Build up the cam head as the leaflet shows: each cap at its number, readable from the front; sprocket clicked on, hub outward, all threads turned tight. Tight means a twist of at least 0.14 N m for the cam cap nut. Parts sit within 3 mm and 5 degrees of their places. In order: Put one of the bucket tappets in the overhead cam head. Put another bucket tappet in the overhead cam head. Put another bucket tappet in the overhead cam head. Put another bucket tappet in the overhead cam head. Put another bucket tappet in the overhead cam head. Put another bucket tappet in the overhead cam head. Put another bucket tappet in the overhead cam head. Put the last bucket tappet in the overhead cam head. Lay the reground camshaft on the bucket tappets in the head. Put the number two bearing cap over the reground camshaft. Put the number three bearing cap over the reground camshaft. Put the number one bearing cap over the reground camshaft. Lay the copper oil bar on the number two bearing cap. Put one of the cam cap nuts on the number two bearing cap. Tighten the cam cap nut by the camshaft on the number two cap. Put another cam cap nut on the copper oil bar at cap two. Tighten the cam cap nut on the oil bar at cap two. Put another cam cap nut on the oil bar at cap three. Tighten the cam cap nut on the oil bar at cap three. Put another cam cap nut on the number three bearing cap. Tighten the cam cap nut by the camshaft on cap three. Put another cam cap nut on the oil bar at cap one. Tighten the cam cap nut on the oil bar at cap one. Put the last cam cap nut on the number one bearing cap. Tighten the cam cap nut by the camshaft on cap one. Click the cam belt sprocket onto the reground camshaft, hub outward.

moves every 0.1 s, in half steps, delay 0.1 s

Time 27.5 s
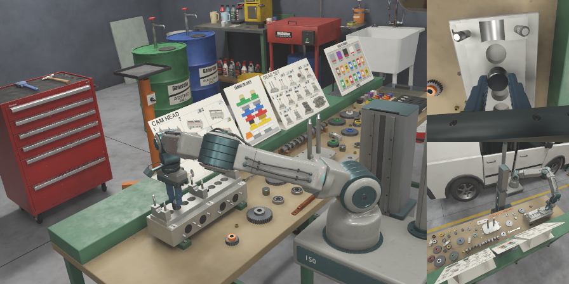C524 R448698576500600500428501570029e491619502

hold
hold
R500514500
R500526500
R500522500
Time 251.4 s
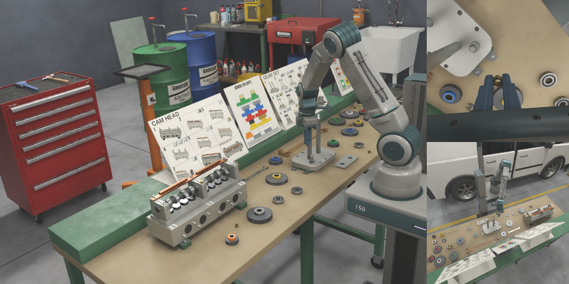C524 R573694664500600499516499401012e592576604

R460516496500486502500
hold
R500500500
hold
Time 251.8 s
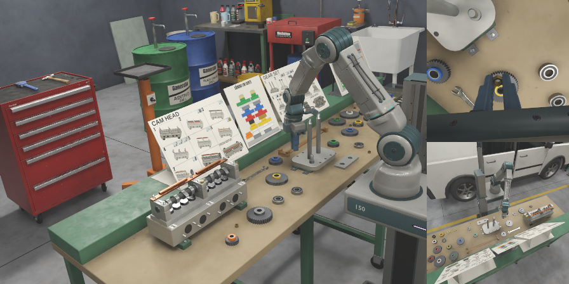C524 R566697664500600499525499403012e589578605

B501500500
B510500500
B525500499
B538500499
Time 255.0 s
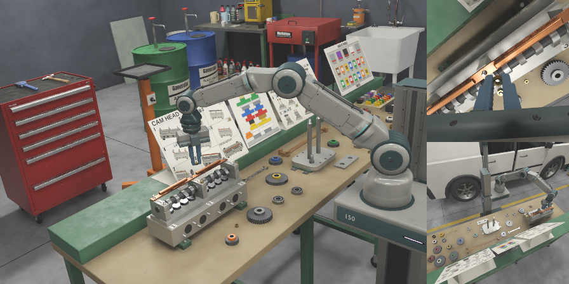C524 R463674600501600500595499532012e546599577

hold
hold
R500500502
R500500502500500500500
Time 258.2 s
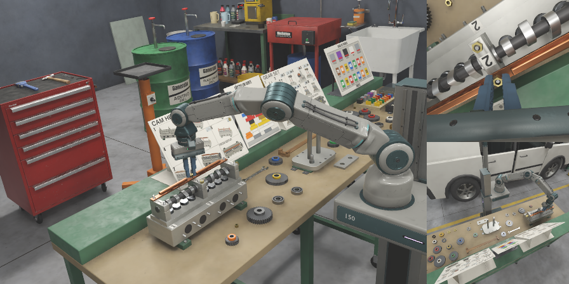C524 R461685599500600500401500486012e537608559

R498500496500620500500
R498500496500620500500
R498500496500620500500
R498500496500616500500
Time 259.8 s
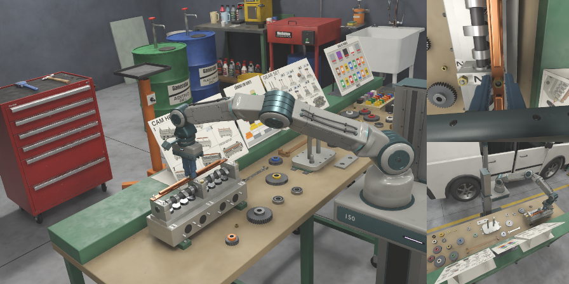C524 R461685599500600500413500549020e536611555

R500498500498378500500
R500498500498378500500
R500500500500380500500
R502500500500380500500
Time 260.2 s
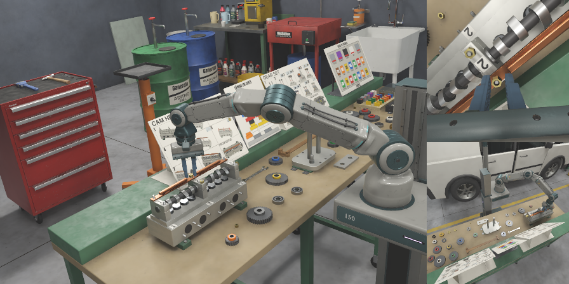C524 R460685599500600500407500464021e537607560

R504500496500378500500
R500498500500378500500
R500500502498380500500
R500500500498380500500
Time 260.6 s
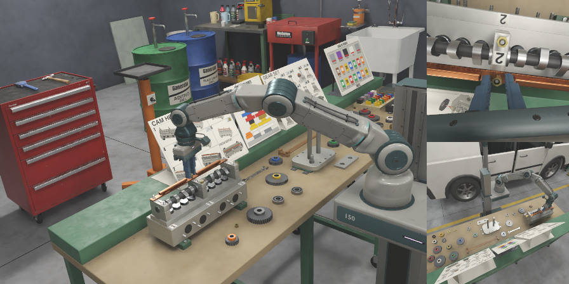C524 R461685599500600500467500405020e539605565

R502500500500378500500e506496517
R502500500500378500500
R500500500500380500500
R500498502500380500500
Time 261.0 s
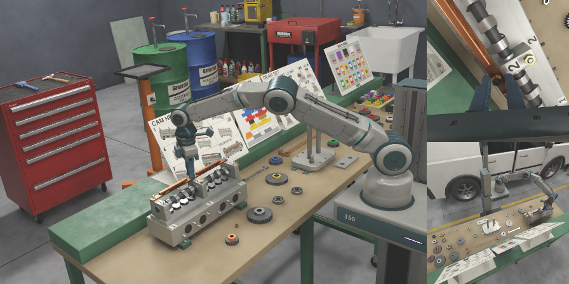C524 R461685599500600500551500414020e541604569

R500500500500378500500
R500500500500378500500
R500500500500380500500
R502500500498380500500
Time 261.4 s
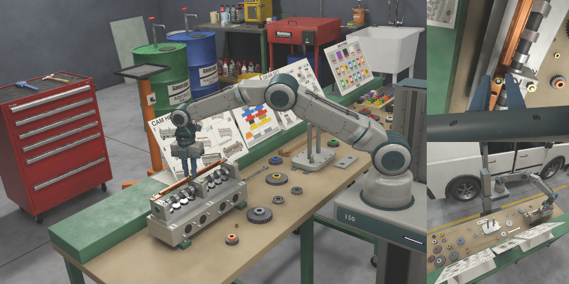C524 R461685599500600500599500484020e542604574

R502500500498380500500
R500500502500382500500
R500500500500402500500
R500500500500430500500
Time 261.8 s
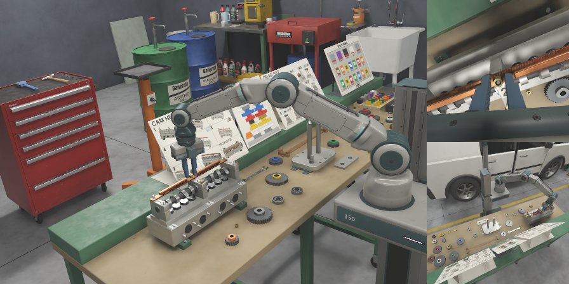C524 R461685599500600500579500561020e543604578

R500500500500462500500
hold
hold
hold
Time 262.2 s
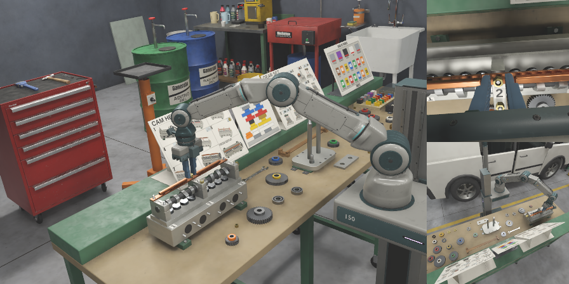C524 R461685599500600500568500573020e544604579

R502500500500500500480
hold
hold
hold
R502500500500504500500
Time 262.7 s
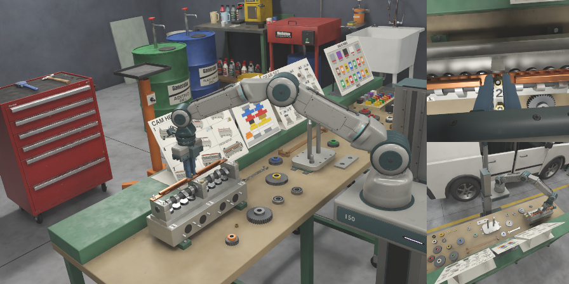C524 R461685599500600500568500574012e544604579

R502500500500524500500
R500500500500552500500
R500500498500584500500
R500500498500606500500
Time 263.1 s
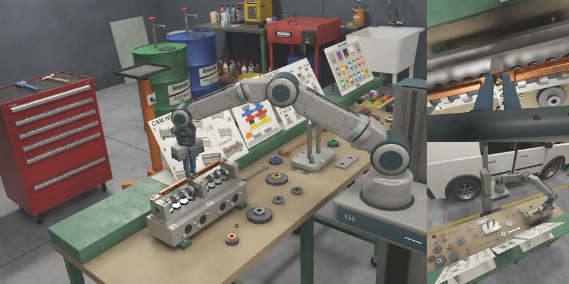C524 R461685599500600500589500546012e543604578

R500500498500618500500
R500500498500620500500
R500500498500620500500
R498500498500620500500e489504469
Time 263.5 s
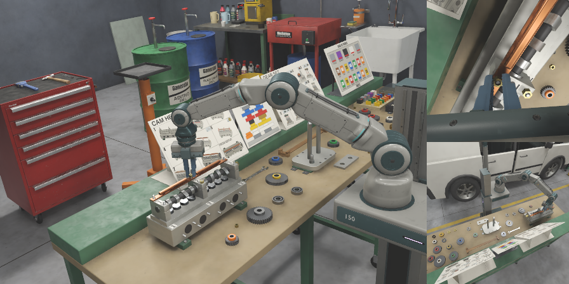C524 R461685599500600500593500463012e542603573

R498500498500622500500
R498500498502622498500
R498500498500620498500
R498500498500620500500
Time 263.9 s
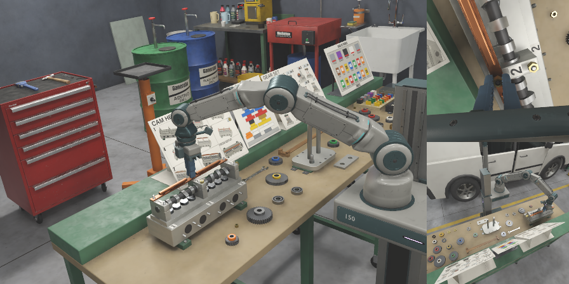C524 R461685599500600500531500405012e540605567

R498500498500620500500
R496500498500622500500
R496500498502622500500
R496500498502620500500
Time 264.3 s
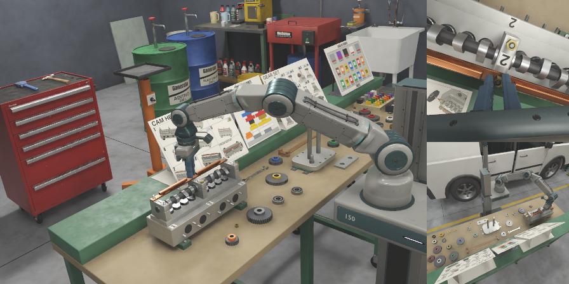C524 R461685599500600500447500415012e539606563

R496500498500620500500
R496500498500620500500
R498500498502622500500
R498500498502622500500
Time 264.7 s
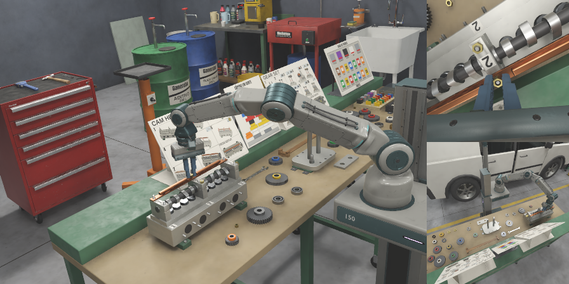C524 R461685599500600500401500486012e537608559

R498500498500620500500e491516475
R498500498500620500500
R498500496502620500500
R498500496500616500500
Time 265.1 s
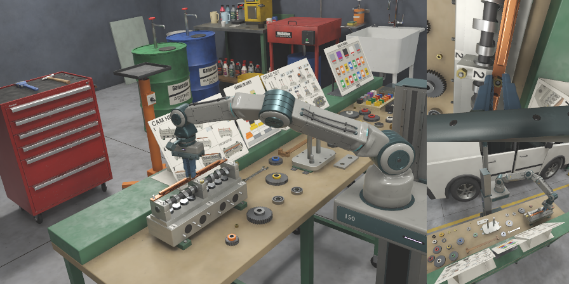C524 R461685599500600500425500567012e535611554

R498500496500596500500
R498500496500572500510
R498500496500540500508
R500500498
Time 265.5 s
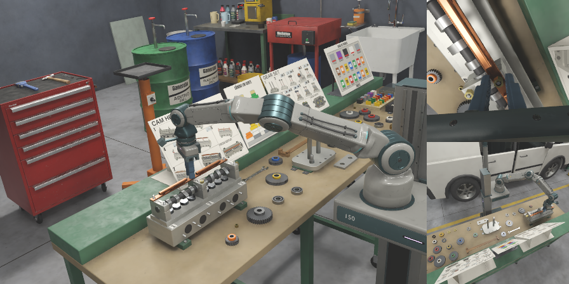C524 R461685598500600500470500595020e534613552

hold
R502500500500496500500
R500500500500476500500
R502498502500450500500
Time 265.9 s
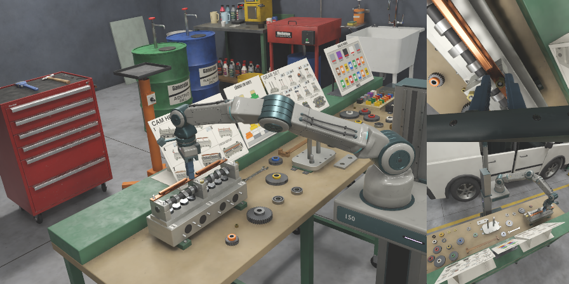C524 R461685598500600500465500594020e534613552

R502498504500416500500
R502500502500392500500
R500500500498382500500
R500500498498380500500
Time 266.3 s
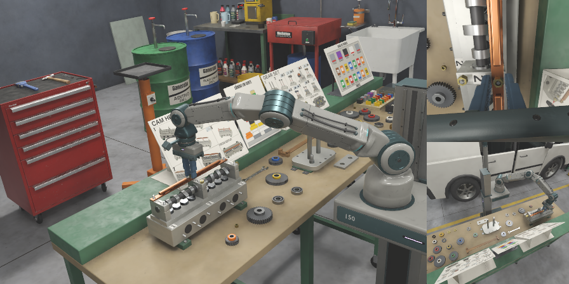C524 R461685599500600500413500548020e536610556

R500498500500378500500e507490513
R500500500500378500500
R500500500500380500500
R500500502498380500500
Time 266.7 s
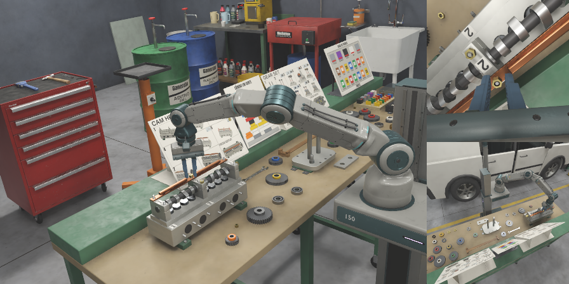C524 R461685599500600500407500464020e537608559

R502500500498380500500
R500500500500378500500
R500498500500378502500
R500498500500380500500
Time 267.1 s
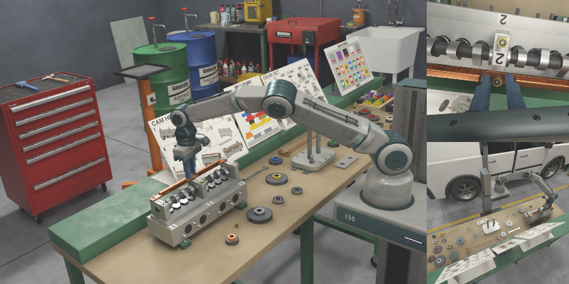C524 R461685599500600500468500405020e539605564

R502500502500380500500
R500500500500378500500
R500500500498378500500
R500500500498380500500
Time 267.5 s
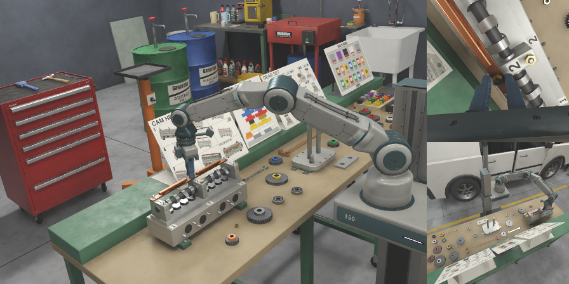C524 R461685599500600500552500415020e541604569

R502500500500380500500
R502500500500380500500
R502500500500380500500e504498517
R500500502500378500500
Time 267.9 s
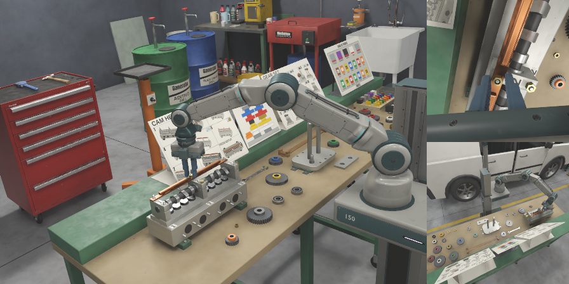C524 R461685599500600500599500484020e542604574

R500500500500378500500
R500500500498384500500
R500500500498404500500
R500500500500430500500
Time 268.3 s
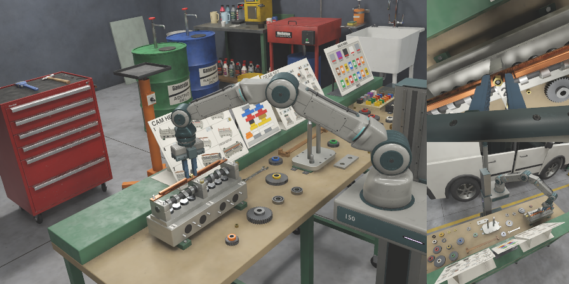C524 R461685599500600500580500560020e543604578

R500500500500462500500
R500500500500486500500
R500500500
hold
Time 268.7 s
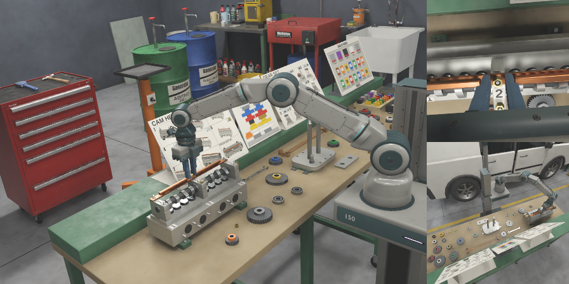C524 R461685599500600500568500573020e543604579

hold
hold
R500500500500500500480
hold
hold
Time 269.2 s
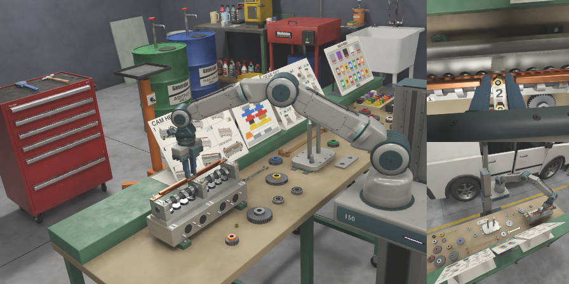C524 R461685599500600500568500573013e543604579

hold
R500500500500514500500
R500500500500536500500
R500500500500566500500
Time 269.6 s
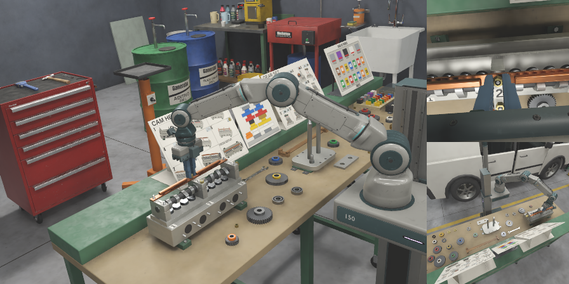C524 R461685599500600500573500569012e543604579

R500500498500596500500
R500500498502614500500
R500500498502620500500
R500500498500620500500
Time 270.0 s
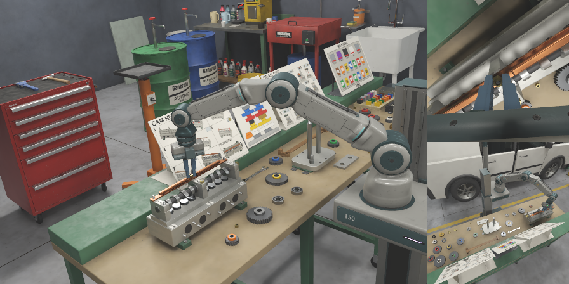C524 R461685599500600500600500506012e542603574

R500500498500620500500
R500500498500620500500
R498500498500622500500
R498500498500622500500
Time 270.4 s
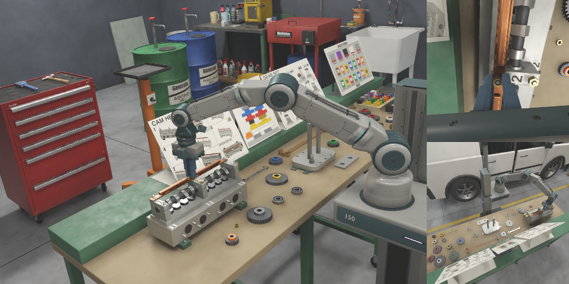C524 R461685599500600500569500427012e541604570

R498500498500620500500
R498500498500620500500e489510471
R498500498500622500500
R498500498500622498500
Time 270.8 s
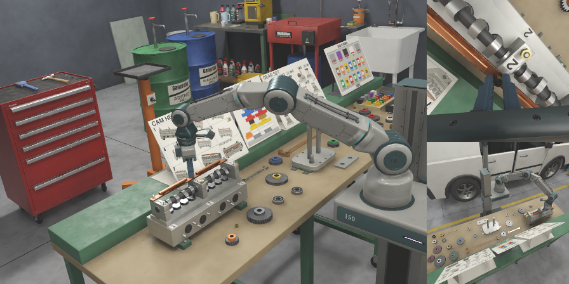C524 R461685599500600500488500401012e539605564

R498500498500620500500
R498500498500620500500
R498500498500620500500
R498500498500620500500
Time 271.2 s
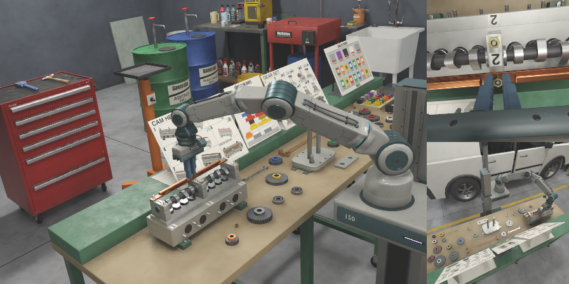C524 R461685599500600500416500445012e538607560

R498500496500622500500
R498500496500622500500
R498500496500620498500
R498500496500620498500
